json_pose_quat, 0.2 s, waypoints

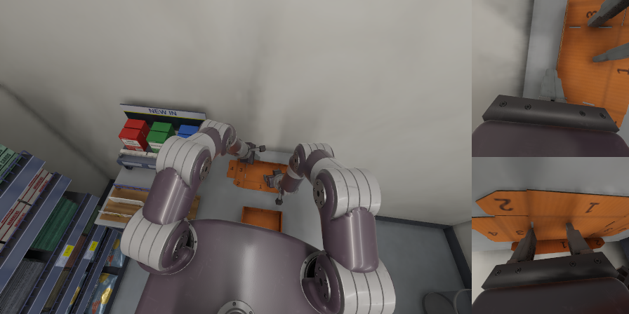R 492 -63 19, 56 22 -80, -36 93 0, 60. L 562 28 53, 36 -43 -83, -92 -5 -38, 0. Base. Camera 6 15 930, 52 11 -85, 21 -98 0
{"right": {"position": [0.492, -0.063, 0.019], "rotation": [0.312, -0.176, 0.932, 0.059], "gripper": 0.060}, "left": {"position": [0.562, 0.028, 0.053], "rotation": [0.022, 0.661, -0.690, 0.294], "gripper": 0.000}, "base": [0.000, 0.000, 0.000]}

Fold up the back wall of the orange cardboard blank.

{"right": {"position": [0.490, -0.064, 0.009], "rotation": [0.302, -0.174, 0.935, 0.058]}, "left": {"position": [0.552, 0.027, 0.045], "rotation": [0.025, 0.661, -0.691, 0.291]}}
